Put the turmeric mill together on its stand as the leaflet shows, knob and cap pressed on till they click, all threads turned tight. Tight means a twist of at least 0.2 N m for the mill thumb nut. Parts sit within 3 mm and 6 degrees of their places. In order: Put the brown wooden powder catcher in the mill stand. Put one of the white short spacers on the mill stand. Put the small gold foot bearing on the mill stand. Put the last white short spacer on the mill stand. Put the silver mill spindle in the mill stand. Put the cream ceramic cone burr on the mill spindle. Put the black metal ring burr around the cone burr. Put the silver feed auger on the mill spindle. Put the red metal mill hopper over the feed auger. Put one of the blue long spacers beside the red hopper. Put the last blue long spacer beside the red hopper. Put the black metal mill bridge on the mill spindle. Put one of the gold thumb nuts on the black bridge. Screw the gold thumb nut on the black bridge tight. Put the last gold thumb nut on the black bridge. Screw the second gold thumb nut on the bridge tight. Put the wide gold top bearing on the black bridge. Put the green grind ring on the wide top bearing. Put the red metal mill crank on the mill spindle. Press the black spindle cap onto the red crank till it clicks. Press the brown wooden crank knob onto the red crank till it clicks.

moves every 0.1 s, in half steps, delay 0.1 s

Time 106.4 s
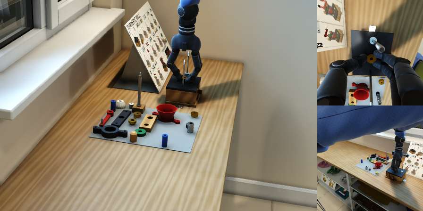C525 R533678707502600503598499481014t500481676i515519677m485518677e617544752

hold
R502502501
R501500503
hold
R499502502
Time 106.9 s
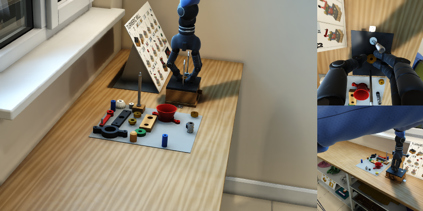C525 R533678708502600503598499481015t500481676i515519677m485518678e617544752

R498502499
R497502497
R498502495
R500502494
hold
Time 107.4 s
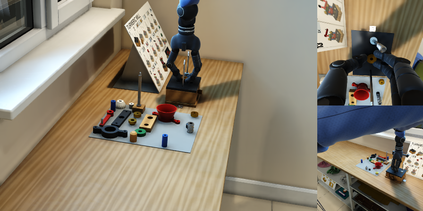C525 R533678707502600503598499481014t500482676i515519677m485518678e617544751

R503502492
R505502493
R506504494
R506504496e498504499
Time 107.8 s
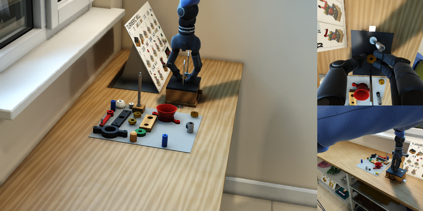C525 R533678707502600504598499481015t500481676i515518677m485518677e617544751

R505504498e498502499
R504502499
R504504501
R501504503
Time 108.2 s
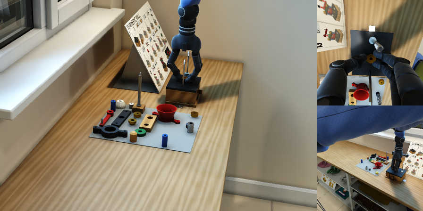C525 R533678707501600503598499481014t500481676i515518677m485517677e617543751

hold
R500504500
R501504498
hold
hold
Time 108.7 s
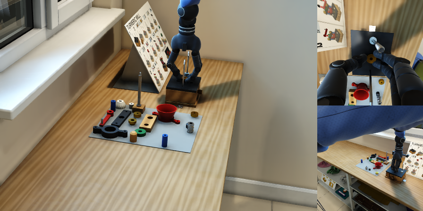C525 R533678707502600503598499481014t500481676i515518677m485517677e617543751

hold
R501498498
R501492498
R501486498
R501480498
hold
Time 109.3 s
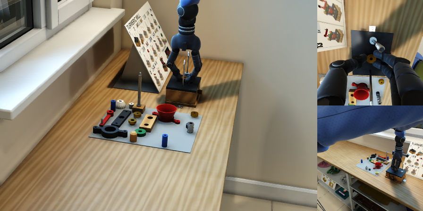C525 R533676707502600503598499481015t500481676i515518677m485518678e617542751

hold
hold
hold
hold
hold
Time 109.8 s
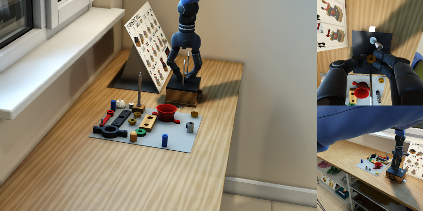C525 R533675707502600504598499481015t500481676i515518677m485518678e617542751

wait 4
R503502497
R503508497
R503512497
R503510497
R503506499
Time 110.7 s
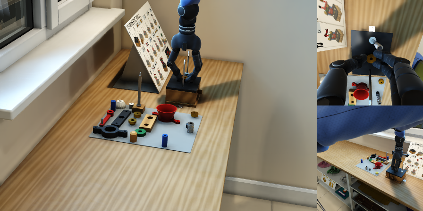C525 R533678707502600504598499481015t500481676i515518677m485518677e617543751

R501504498
hold
hold
R503502499502502501500
R502500501
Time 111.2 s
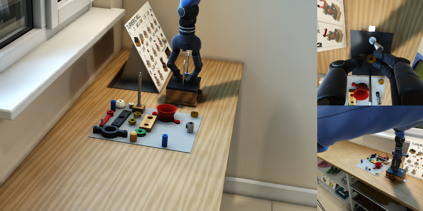C525 R533678707502600503598499481015t500481676i515518677m485518677e617544752

R500500500502500501500
hold
R498500499
hold
R499502497
R499502496
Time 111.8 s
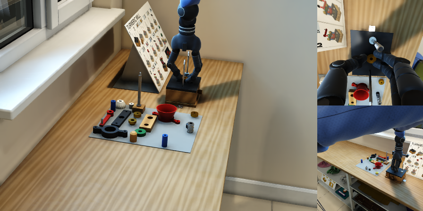C525 R533678707502600504598499481014t500481676i515518677m485518677e617544751

hold
R501502496
R503502497
hold
R503502497
R505502498
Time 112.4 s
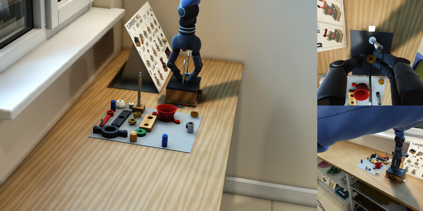C525 R533678707502600504598499481015t500481676i515518677m485518677e617544752

R504504499t500511496m500494499
hold
R502504501
hold
R500504500
